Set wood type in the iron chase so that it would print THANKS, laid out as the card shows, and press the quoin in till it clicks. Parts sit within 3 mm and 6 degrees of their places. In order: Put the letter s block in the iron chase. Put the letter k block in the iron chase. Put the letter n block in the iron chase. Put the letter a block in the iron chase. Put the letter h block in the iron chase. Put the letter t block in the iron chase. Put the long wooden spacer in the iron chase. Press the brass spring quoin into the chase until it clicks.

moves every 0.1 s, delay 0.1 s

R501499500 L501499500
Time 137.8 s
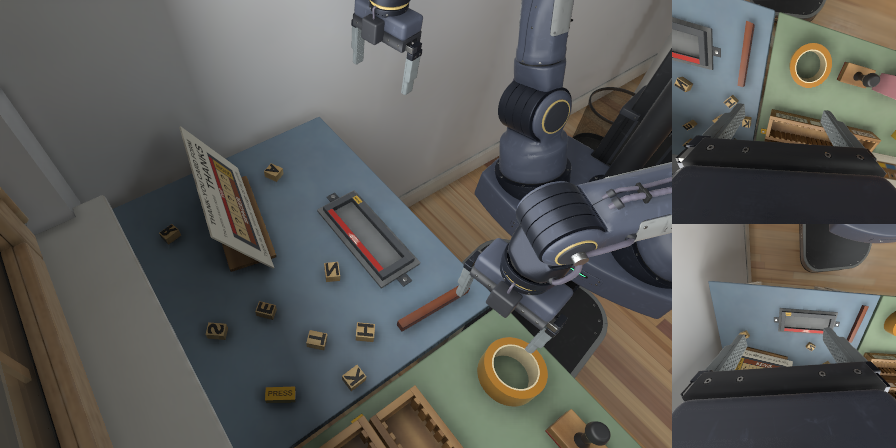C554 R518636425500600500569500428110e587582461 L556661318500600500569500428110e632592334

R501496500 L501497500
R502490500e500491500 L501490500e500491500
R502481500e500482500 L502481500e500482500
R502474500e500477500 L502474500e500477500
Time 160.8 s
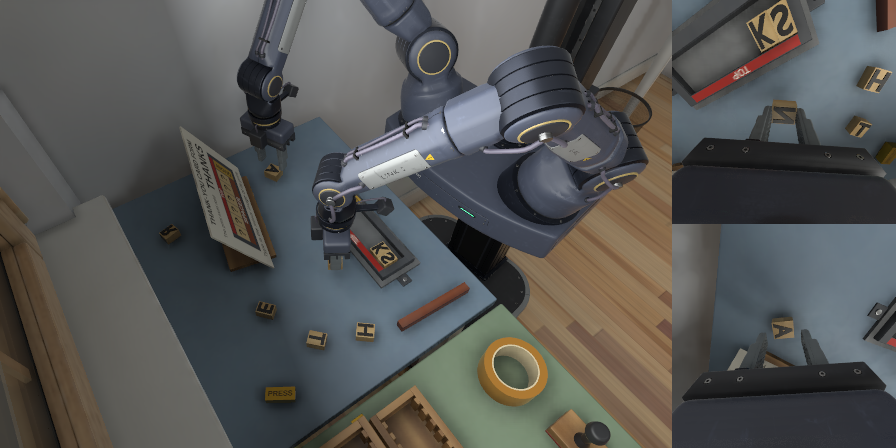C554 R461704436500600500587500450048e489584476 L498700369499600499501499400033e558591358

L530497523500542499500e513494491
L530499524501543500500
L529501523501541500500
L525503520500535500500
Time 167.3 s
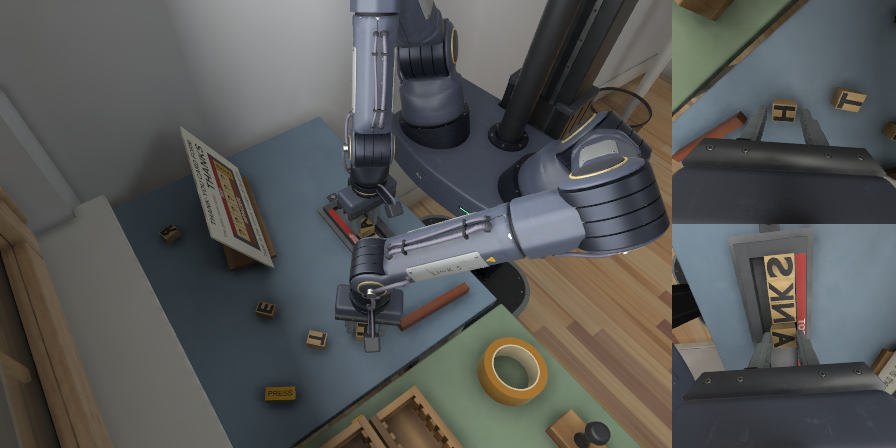C554 R513706391500600500418500443033e512578428 L512710334501600500401501511048e574605328

R500507498
R500502499
hold
hold
R501500500500500500515 L500499501499500500460
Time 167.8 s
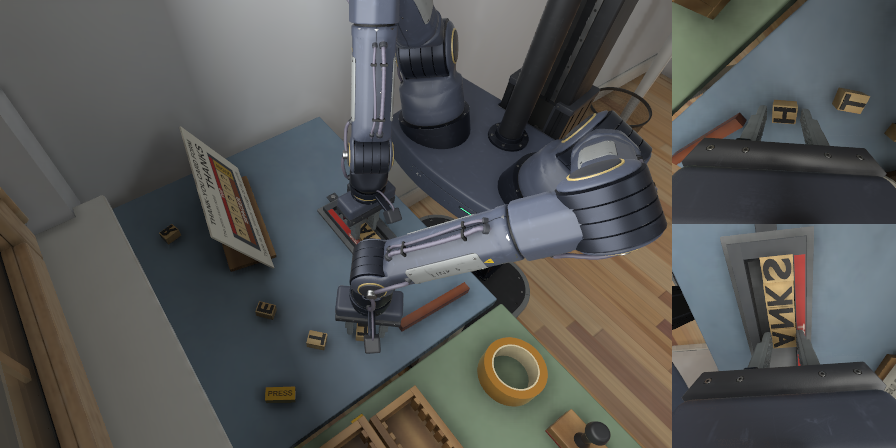C554 R513709391500600500418500443033e512580425 L512711335501600500401501511048e574605327

L500499501499500500460
L500499501500500500460
R500500501 L501499500
L501499500500500500462
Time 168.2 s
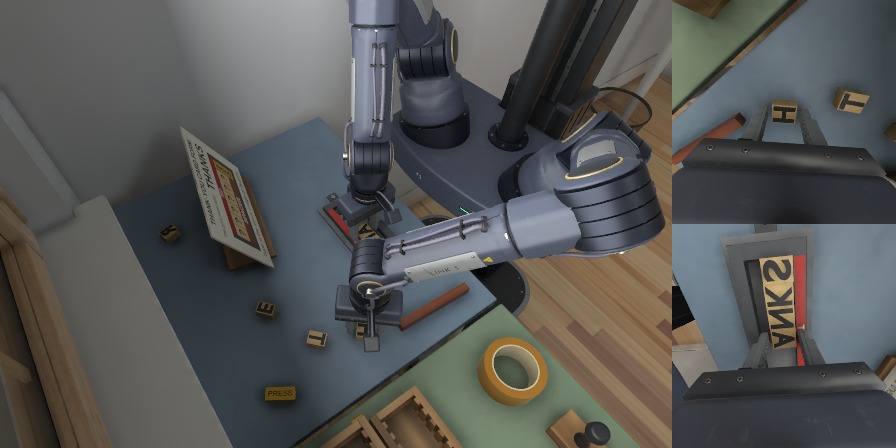C554 R513709390500600500418500443048e512580425 L512711335501600500401501511038e573605328

hold
R501495501
R501488501e497495512
R499478499500497500500e495491520
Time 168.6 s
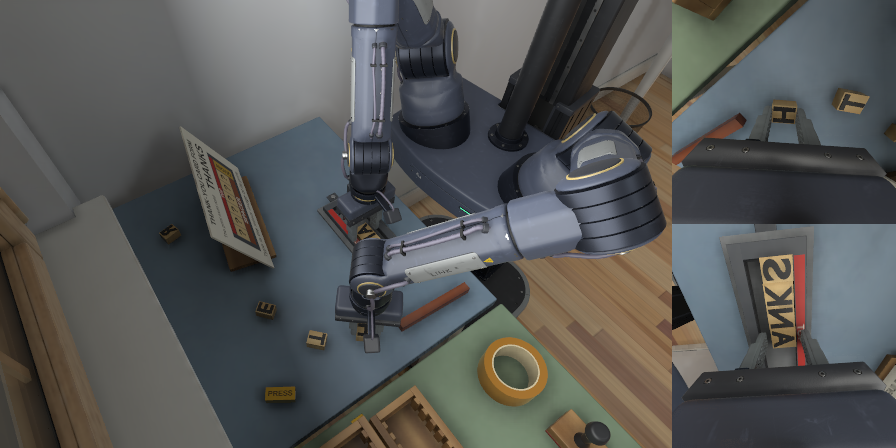C554 R513709391500600500418500443048e512580425 L512711334501600500401501511033e574605328

R494470498500491500500
R489473495500481500500
R482484491500470500500
R477492488500462500500
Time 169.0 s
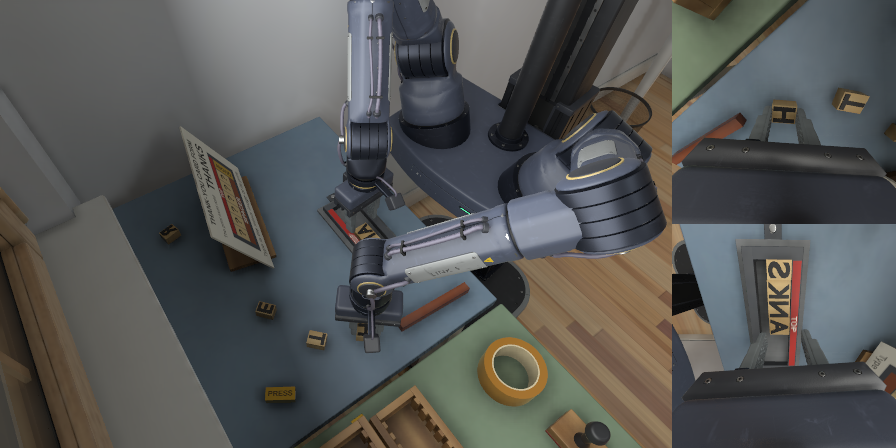C554 R510698389500600500427500432048e509576435 L512711335501600500401501511033e574605328

R474495487500458500500
R474496487500457500500
R475497487500457500500
R474497487500457500500 L501495501
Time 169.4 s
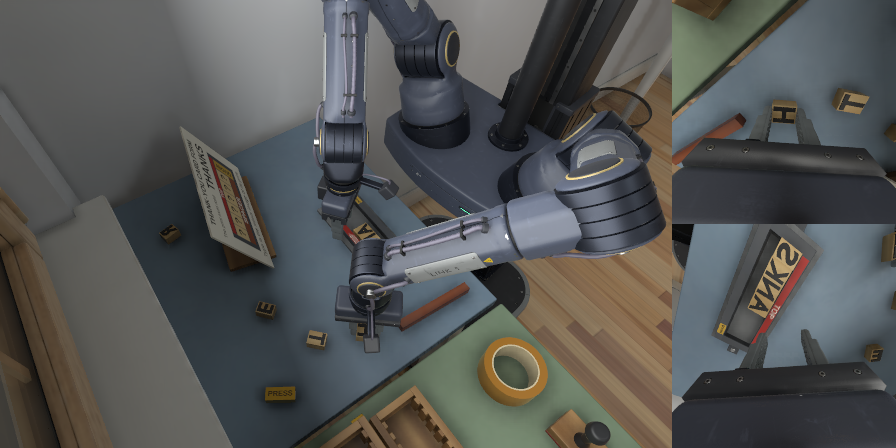C554 R500696384501600500477500403048e500580438 L512711334501600500401501511033e574605328

R474496487500457501500e477517503 L501486501
R474496488500456501500 L501476505500499500500
R475497488500457500500 L503469512500496500500
R476497487499458500500 L507471525500492500500e509481510
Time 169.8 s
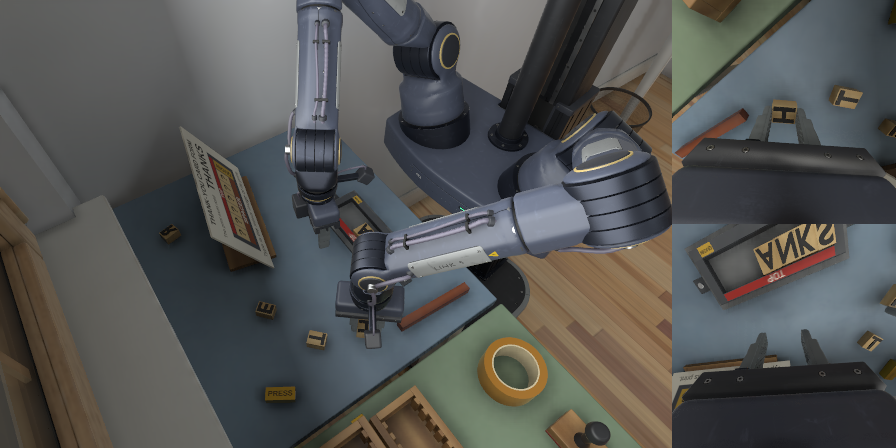C554 R488694378500600501540501408048e491587439 L512706335501600500400501510033e576602329

R475496487499458500500 L511482540500488500500
R476496488500460501500 L512492551500484500500
R479497490500464501500 L510497557501482500500
R484497491500470500500 L506499559501481500500
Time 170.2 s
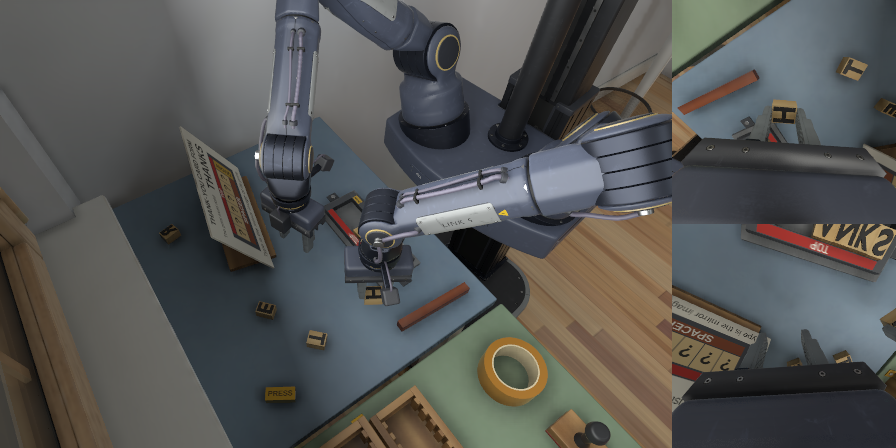C554 R477693373500600500585500448048e484594439 L516698350500600499400500493033e577593335

R489498494500480500500 L501500558500482500500
R493499497499488500500 L495499559500481500500
L489499558500481500500
R500499500500499501500 L485500555501482500500
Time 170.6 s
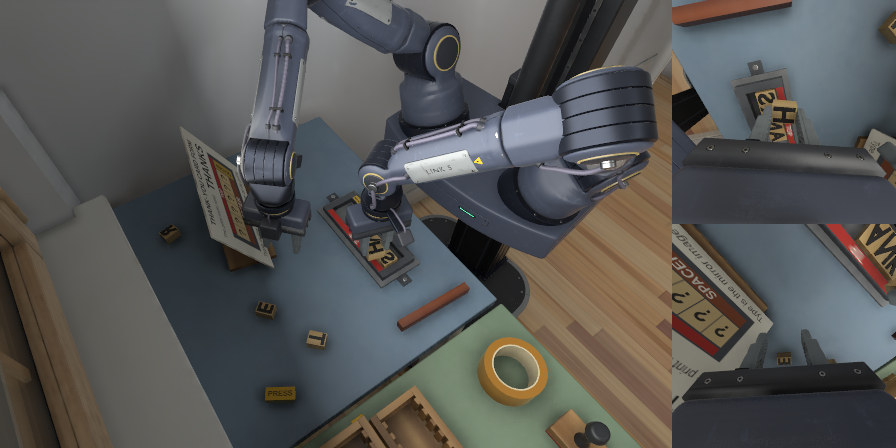C554 R472693370500600500598500478048e481598439 L516698375500600500406500466033e569588347

L484502548501484500500
R501499500500500500500 L487506536500488501500
L493510521500493501500
L497510510
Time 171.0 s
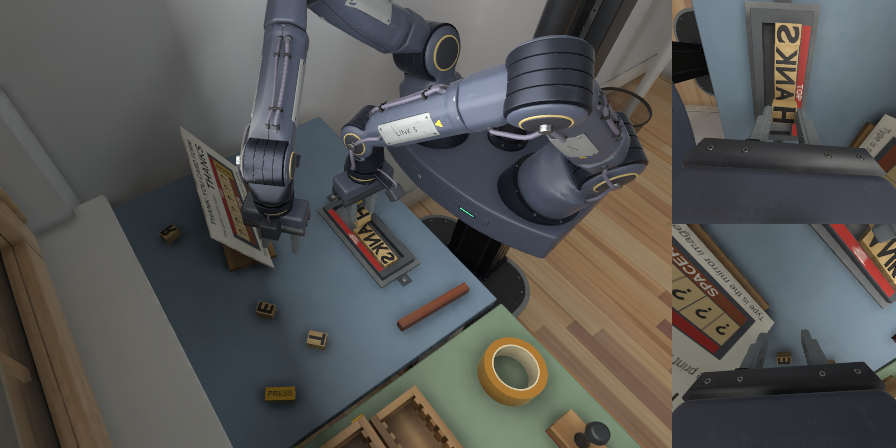C554 R471693370500600500598500479048e481598439 L510699395500600500416500446033e558589361

L500505503
hold
hold
hold
hold
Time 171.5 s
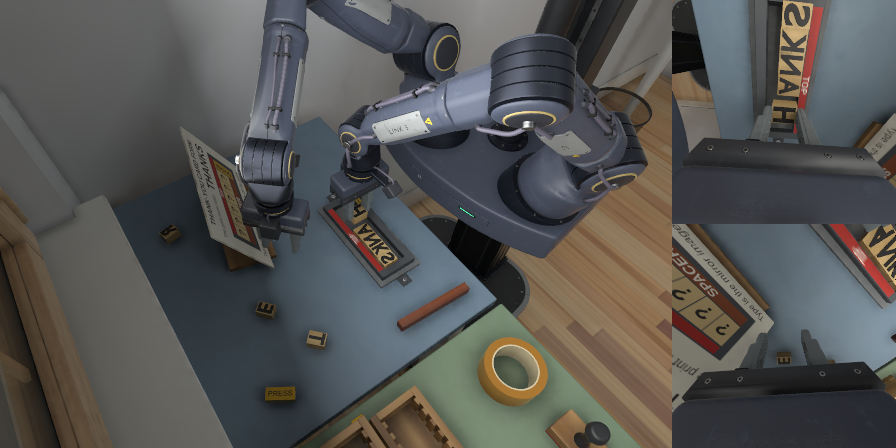C554 R471693370500600500598500479048e481598439 L509702398500600500417500444033e556591363

hold
L502499499
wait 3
L500499500500499500500
L499500500
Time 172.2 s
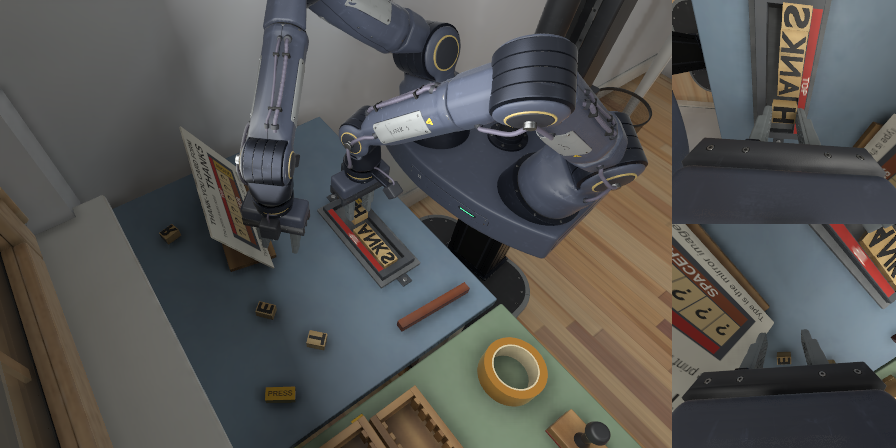C554 R471693370500600500598500479048e481598439 L509702397500600500417500444033e556590362

L499505501
L500510500
L501514499
L501515498
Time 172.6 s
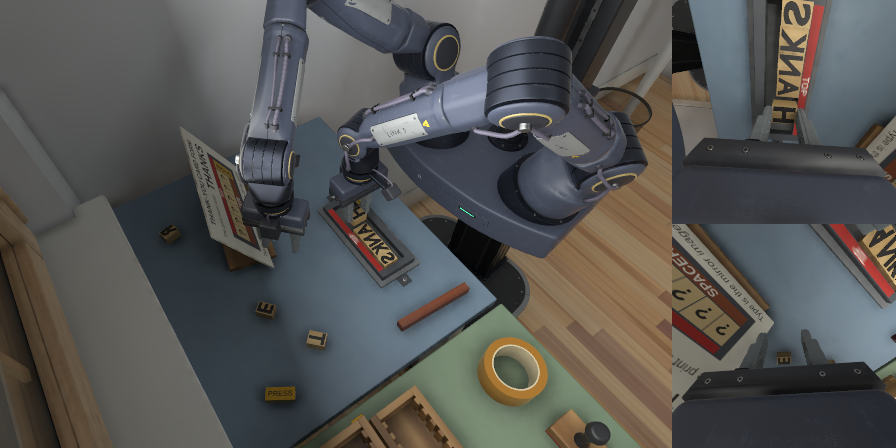C554 R471693370500600500598500479048e481598439 L509704397500600500418500443033e555592363

L501512497
L500507497
hold
L501500500
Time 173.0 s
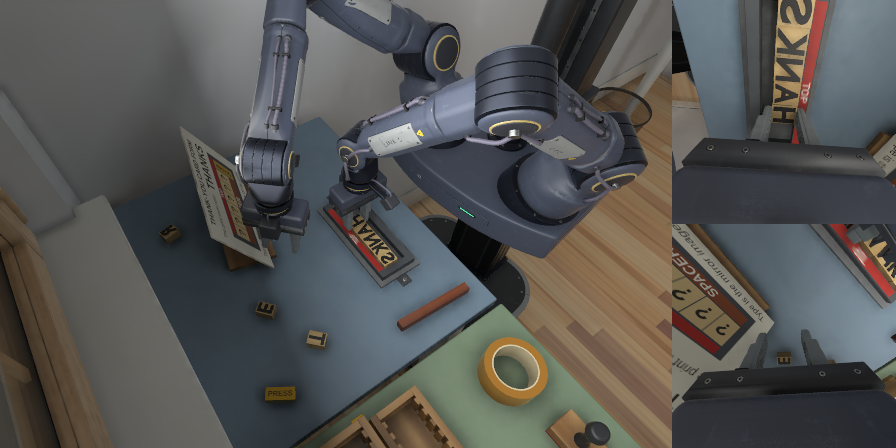C554 R471693370500600500598500479048e481598439 L509709396500600500418500443033e552594363

hold
hold
L501499500500500500515
hold
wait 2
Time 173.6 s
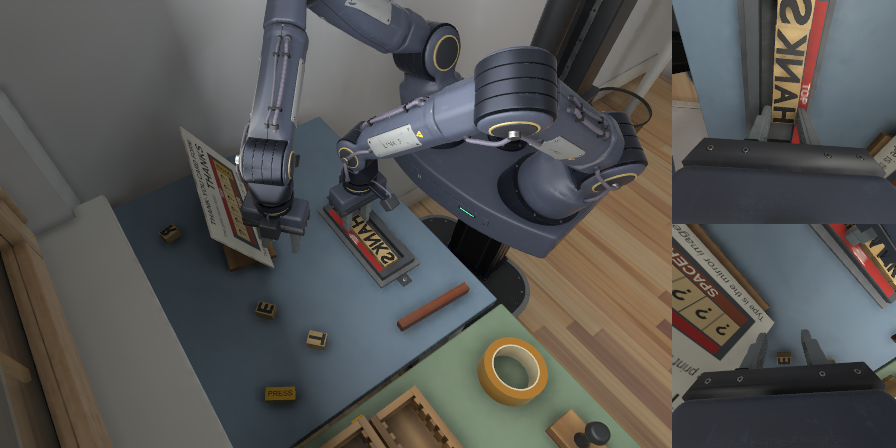C554 R471693370500600500598500479048e481598439 L509709396500600500418500443043e552595363

hold
hold
L501495500
L501486500
L503478496500497500500
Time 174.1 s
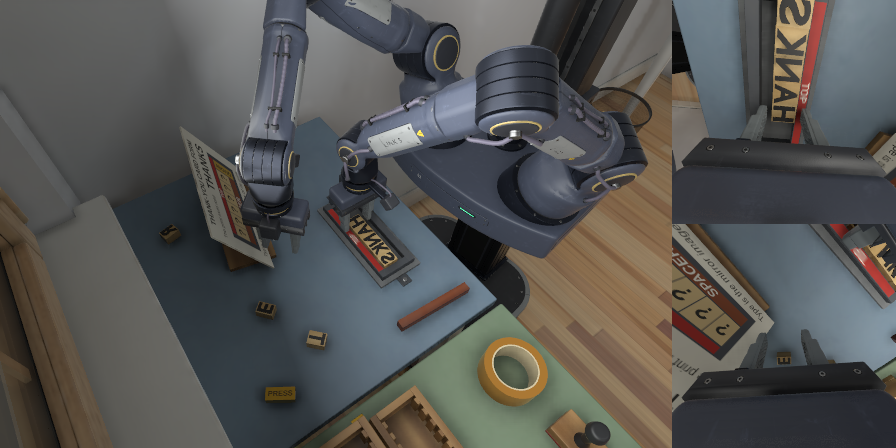C554 R471693370500600500598500479048e481598439 L509708396500600500418500443048e552594363

L505472489499492500500
L509476479500484500483
L514487468500476500500
L517495459500469500500
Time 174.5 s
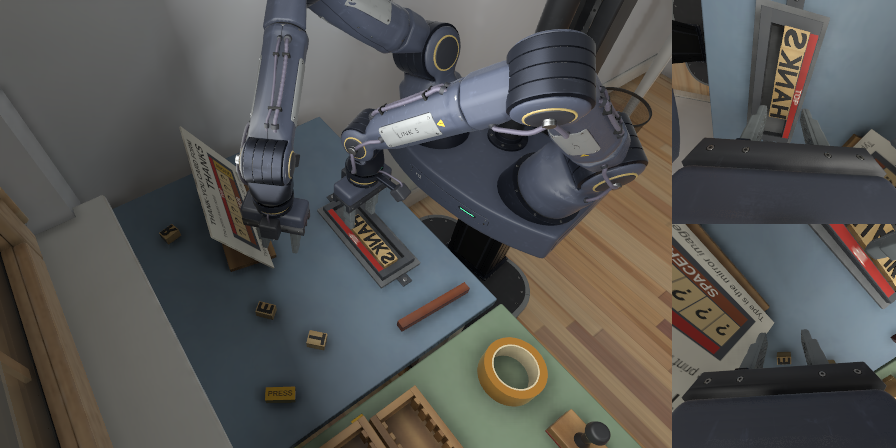C554 R471693370500600500598500479048e481598439 L511698390500600500428500430048e560588360

L518499456500467500500
R504500496 L519499455500466500500
R509501488 L519499456500466500500e520494485
R516503476 L518499456500467500500
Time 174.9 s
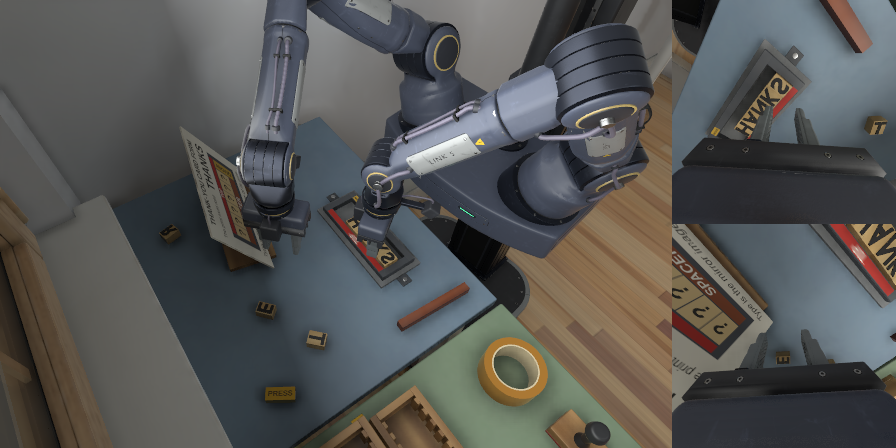C554 R472693368500600500598500479048e481598438 L518697371500600500470500405031e570583355

R523505463e506514468 L518500454500466500500
R529506454e510519460 L518500456500467500500
R534507447e516522453 L519499456499466499500
R530510448e519525453 L517502461499470500500
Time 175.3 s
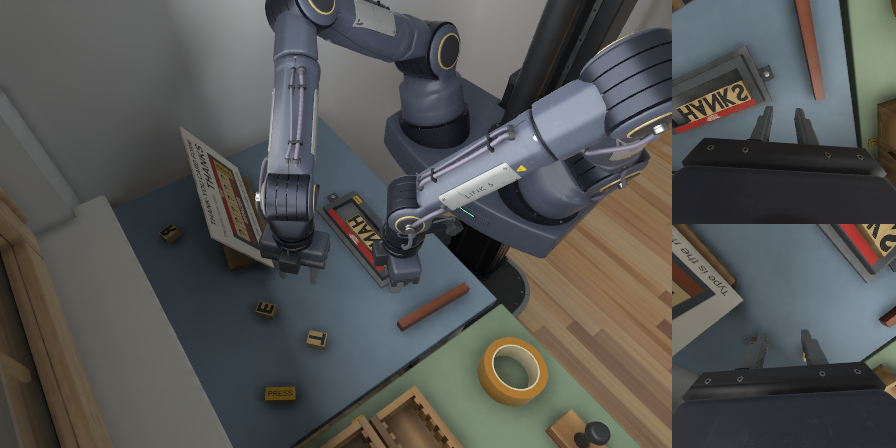C554 R481695354500600500598500479048e484603425 L525698354500600501514501401031e578581350

R523515451e519531456 L514509467500475500500
R512518461 L509514477500483500500
R503517475 L505517488499491500500
R497511488 L502514497
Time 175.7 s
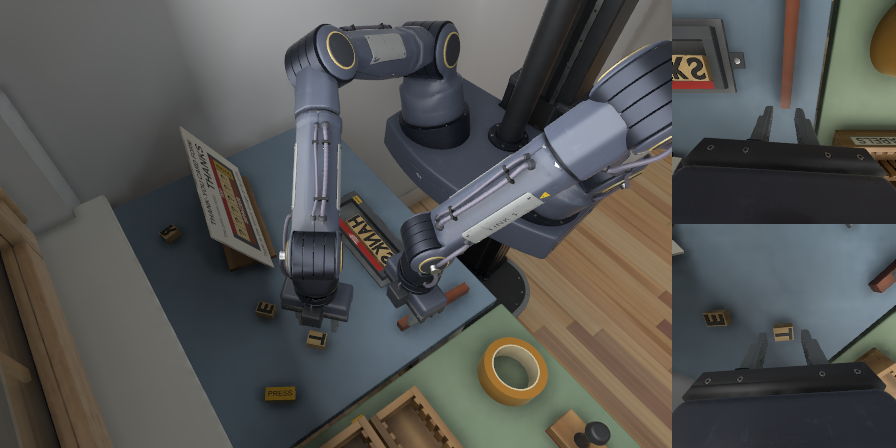C554 R490702332500600501598500479048e492615407 L530702339500600500550501414031e580582346

R498505496 L501507501500499500500
hold
hold
hold
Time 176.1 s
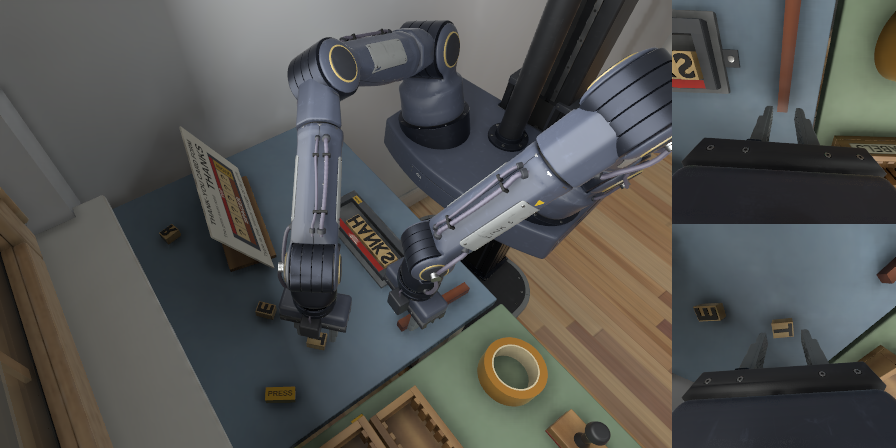C554 R490704330500600500598500479048e493619404 L531705338500600500552500415031e578584345

hold
hold
R500499501 L499499502
hold
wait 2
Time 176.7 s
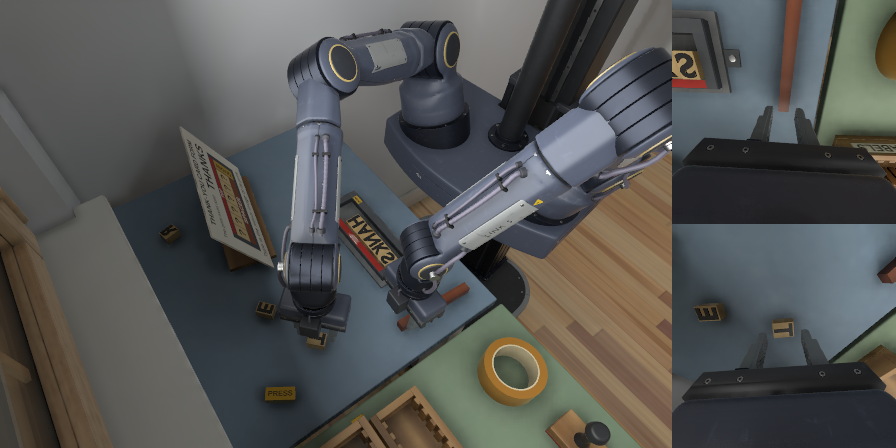C554 R489704330500600500598500479048e493619404 L530705339500600500552500414031e578584345

R500507502
R499515502
R499517502
R500513501499500500460
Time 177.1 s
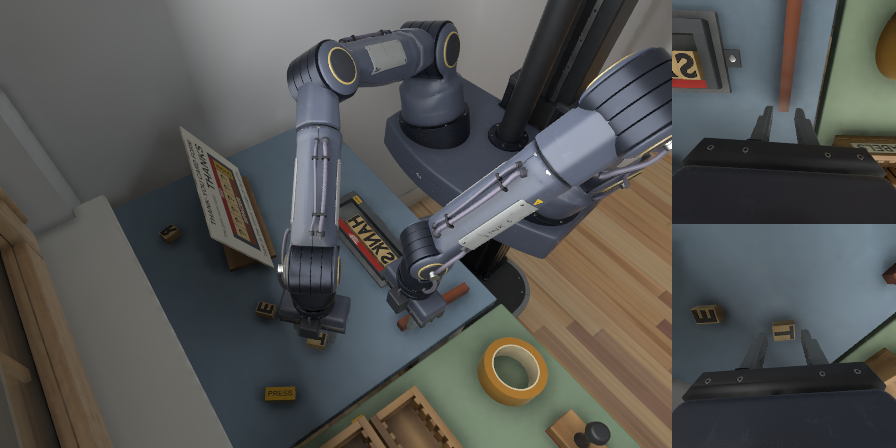C554 R489708331500600500598500479048e492620404 L530705339500600500552500414031e578584345

R501507501500500501460
R501502501500500501460
hold
R500499501500500500460
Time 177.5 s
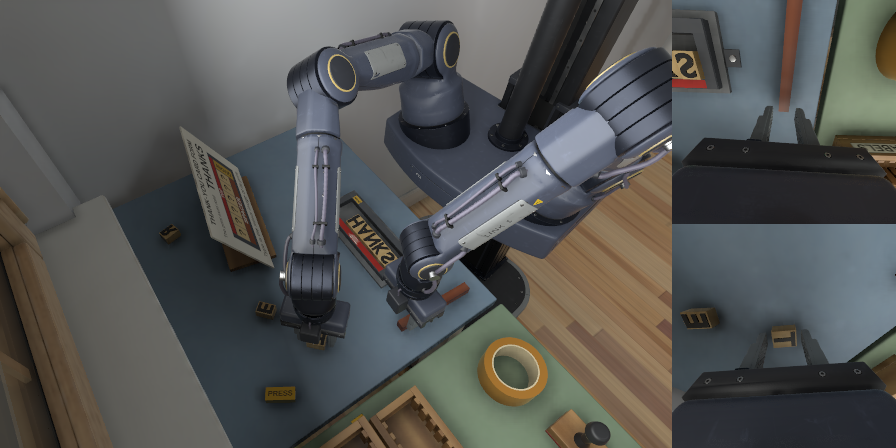C554 R489711331499600500598501479044e492622403 L530705339500600500552500414031e578584345

R500499501500500500490
R501497502500500500490
R502491504500500500490
R503483508
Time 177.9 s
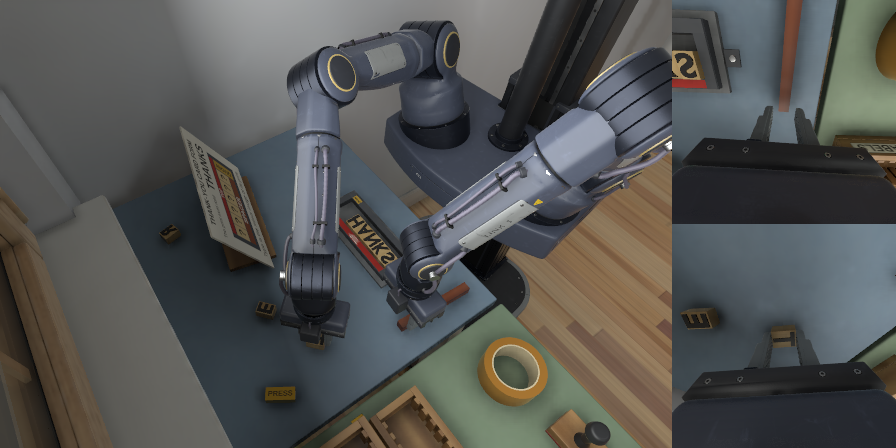C554 R489711331499600500598501479033e492622403 L530705339500600500552500414031e578584345

R506473516499503500500
R508468524500509499500
R509474532500521499500
R509485538501531500500e497469526
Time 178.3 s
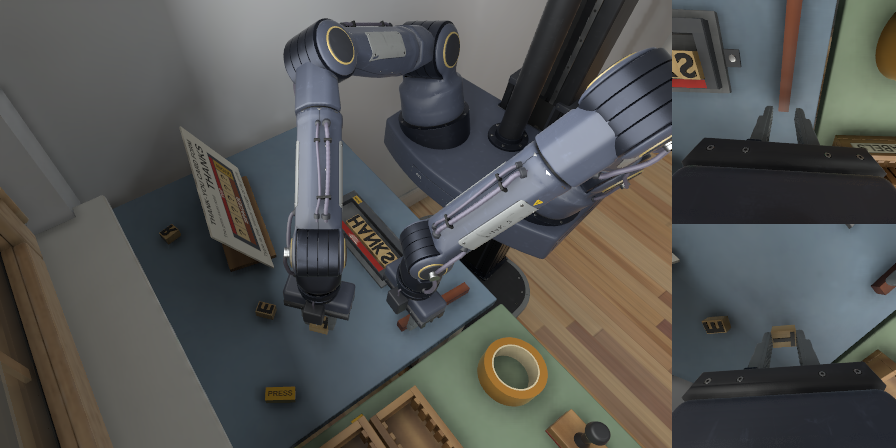C554 R491701337500600499596500473033e491612409 L530705339500600500552500414031e578584345

R508493540500537500500
R507498539500538500500
R508500539500539499500
R509499540501539499500
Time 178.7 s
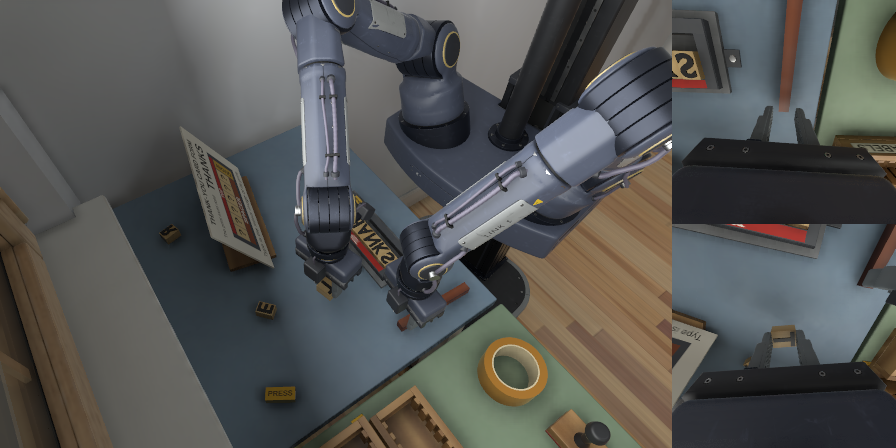C554 R495698353499600499572500430033e491598420 L530705339500600500552500414031e578584345

R508499539501538500500
R508499540500539500500
R508499539500539500500
R508499539500539500500e511482519
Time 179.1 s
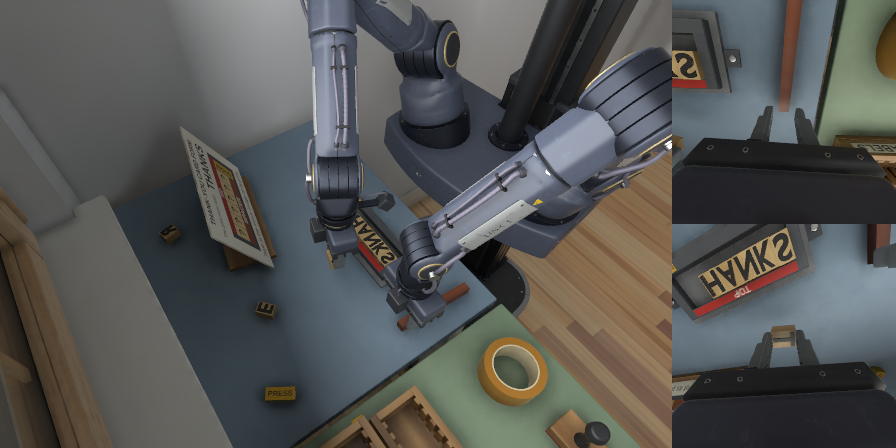C554 R498698369499600500522500403033e496587429 L530705339500600500552500414031e578584345

R508499539500539500500
R508499539500539500500
R508499540500540500500
R508500538500538499500
